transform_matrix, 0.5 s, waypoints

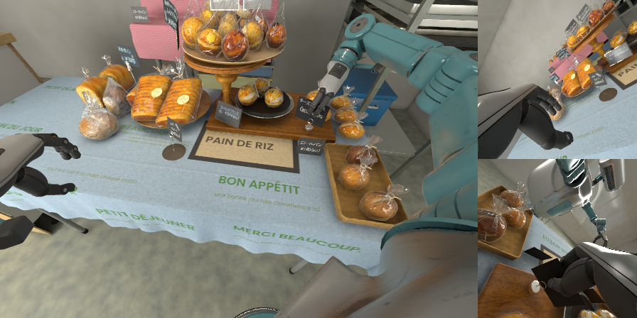R 486 -511 95, 13 18 -98, -31 94 13, 0, tips 15 40 124, 21 53 125, 4 50 125. L 587 97 151, 38 -18 -91, -82 39 -42, 47, tips 15 -16 124, 21 -78 125, 4 -78 125. Camera 238 -45 417, 53 -38 -76, -58 -82 0
right matrix: -0.944 -0.305 0.127 0.486 -0.282 0.943 0.175 -0.511 -0.173 0.129 -0.976 0.095; gripper: 0.000; thumb: 0.015 0.040 0.124; index: 0.021 0.053 0.125; middle: 0.004 0.050 0.125
left matrix: -0.426 -0.819 0.385 0.587 -0.905 0.386 -0.180 0.097 -0.001 -0.425 -0.905 0.151; gripper: 0.047; thumb: 0.015 -0.016 0.124; index: 0.021 -0.078 0.125; middle: 0.004 -0.078 0.125

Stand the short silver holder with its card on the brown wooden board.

right matrix: -0.937 -0.306 0.167 0.485 -0.267 0.938 0.220 -0.512 -0.224 0.162 -0.961 0.090; thumb: 0.014 0.047 0.122; index: 0.020 0.048 0.123; middle: 0.004 0.046 0.123
left matrix: -0.426 -0.819 0.385 0.587 -0.905 0.386 -0.179 0.097 -0.002 -0.425 -0.905 0.151; index: 0.021 -0.077 0.125; middle: 0.004 -0.077 0.125
